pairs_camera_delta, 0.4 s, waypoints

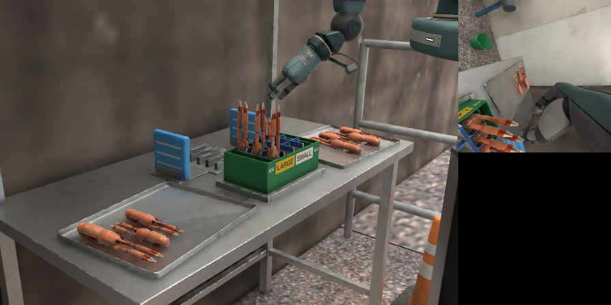R 116 -137 1221, -51 63 58, -60 22 -77, 22, tips 15 21 125, 15 72 125, 6 43 74. Base. Camera 522, 0 -95 -32

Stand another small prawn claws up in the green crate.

position x=-2 y=+2 z=-1 rotation rx=+0.1 ry=+0.0 rz=-0.2 grip=-1 thumb thumb_x=+0 thumb_y=+0 thumb_z=+0 index index_x=+0 index_y=-1 index_z=+0 middle middle_x=+0 middle_y=+0 middle_z=+0 | base forward=+79 left=+7 turn_left=+10.7
